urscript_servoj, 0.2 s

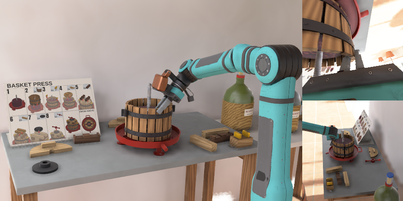R joints 11 -1 108 43 78 -104, 651 43 198, 10 66 -74, -99 14 -1, 14. Base. Camera -639 972 660, 80 -55 -26, -56 -83 4
servoj([0.1835, -0.0148, 1.8852, 0.7562, 1.3694, -1.8090])
rq_move(223)
set_base([0.000, 0.000, 0.0000])

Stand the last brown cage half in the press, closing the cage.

servoj([0.1837, -0.0129, 1.8941, 0.7592, 1.3584, -1.8200])
rq_move(255)
set_base([0.000, 0.000, -0.0002])
